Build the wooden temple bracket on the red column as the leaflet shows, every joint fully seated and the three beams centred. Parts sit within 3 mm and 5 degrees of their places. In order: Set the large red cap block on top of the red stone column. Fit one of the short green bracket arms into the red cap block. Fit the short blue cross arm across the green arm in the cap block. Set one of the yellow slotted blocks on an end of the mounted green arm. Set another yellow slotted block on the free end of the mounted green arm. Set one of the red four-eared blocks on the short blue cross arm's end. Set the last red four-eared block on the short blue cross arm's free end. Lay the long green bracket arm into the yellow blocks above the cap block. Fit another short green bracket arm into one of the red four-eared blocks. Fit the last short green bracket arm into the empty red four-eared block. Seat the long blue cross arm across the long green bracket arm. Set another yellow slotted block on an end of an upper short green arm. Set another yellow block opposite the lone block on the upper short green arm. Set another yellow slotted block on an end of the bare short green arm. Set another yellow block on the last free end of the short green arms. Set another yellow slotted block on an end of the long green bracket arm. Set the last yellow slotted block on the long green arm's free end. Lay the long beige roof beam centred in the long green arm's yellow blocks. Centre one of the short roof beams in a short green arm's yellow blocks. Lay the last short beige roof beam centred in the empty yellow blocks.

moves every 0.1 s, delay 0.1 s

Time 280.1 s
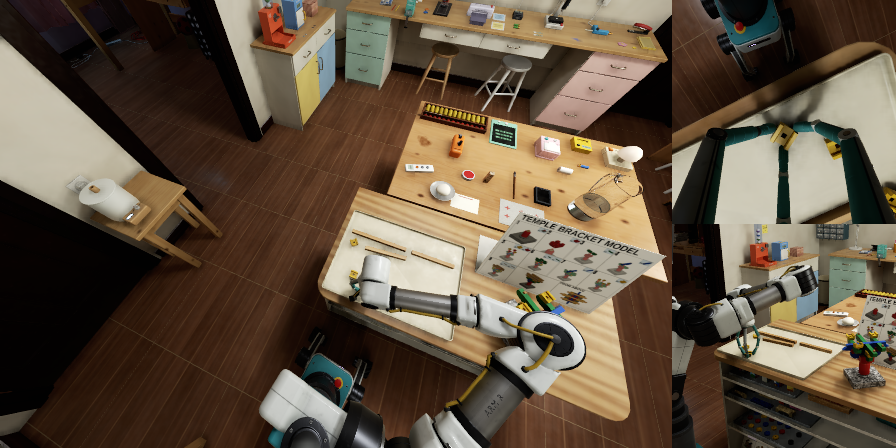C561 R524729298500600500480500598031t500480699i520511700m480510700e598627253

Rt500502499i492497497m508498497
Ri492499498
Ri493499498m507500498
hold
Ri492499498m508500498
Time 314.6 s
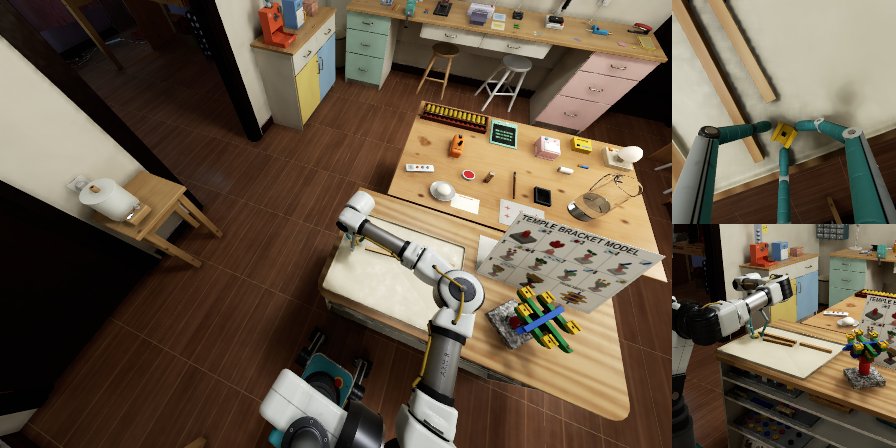C561 R517728352500600500403500475043t500472699i524514699m476514699e570643278

hold
Rt500502500i498499500m502499500
Rt500508500i493496500m506496500
Rt500501500i499499500m501499500
Rt500505499i493496499m506496499
Ri494497498m506497498
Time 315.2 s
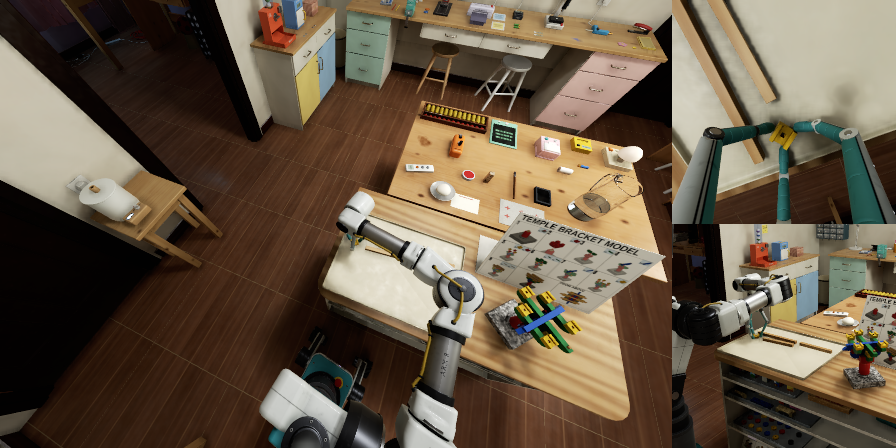C561 R517729353500600500403500475035t500476699i521511699m479512699e570643278

Rt500505499i493497498m507497498
Ri493497498m507497498
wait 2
R499496499
R499492499
R499481499
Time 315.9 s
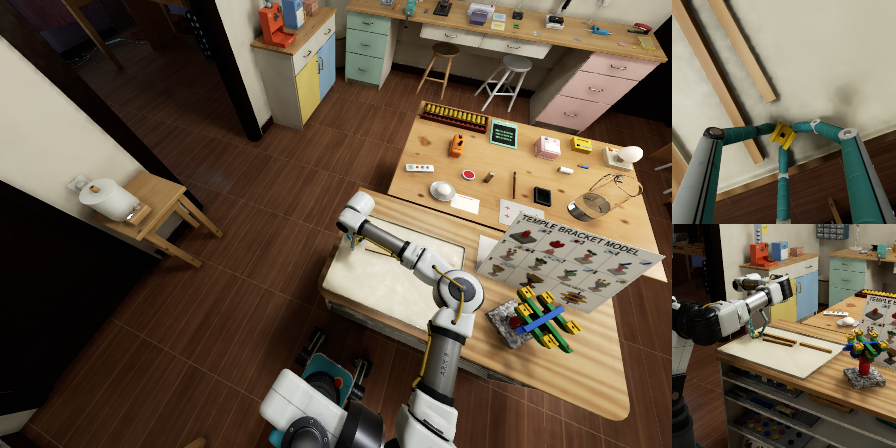C561 R517728352500600500403500475031t500478699i519510699m480511699e570643278

R499472499
R499469500
R499473499
R499482500
R499490499
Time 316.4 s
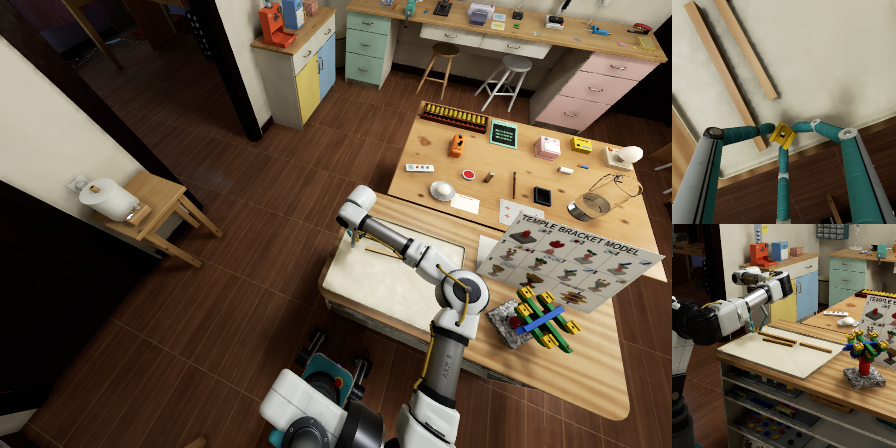C561 R517719353500600501403500475031t500478699i519510699m480511699e570639278

hold
hold
hold
R505496496e504498498
R513493490500499500500e513495493
R528488481e529492483
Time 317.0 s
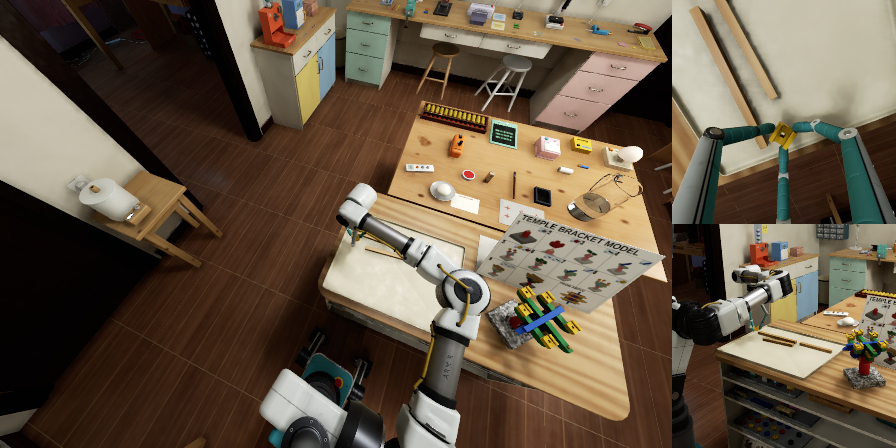C561 R517718352500600500403500475031t500478699i519510699m480511699e572638277

R541484471e541488474
R552480464499498500500e550487465
R558478459e553487459
R560477458499498500500i493498498m507498498e552488455
R561477457499498500500
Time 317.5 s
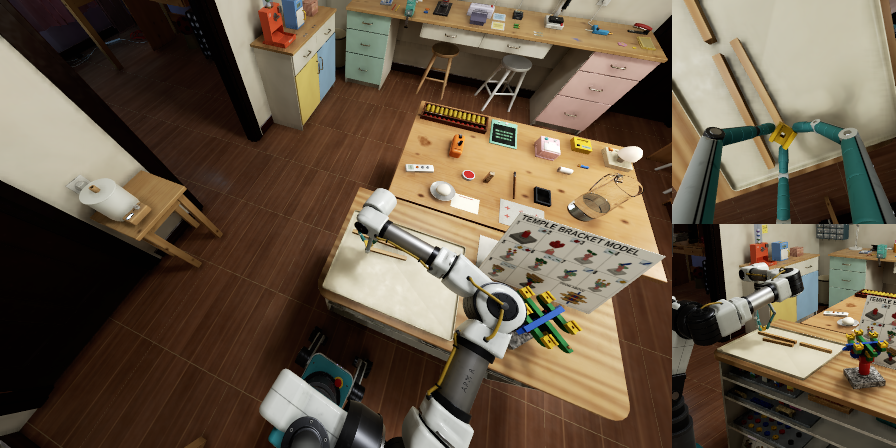C561 R534711340500600500404500473031t500478699i519510699m480511699e590632263

R561476457499498500500
R561476457499498500500
R561477457499498500500e541494445
R561477457e537494444
R561476457499498500500e534496443
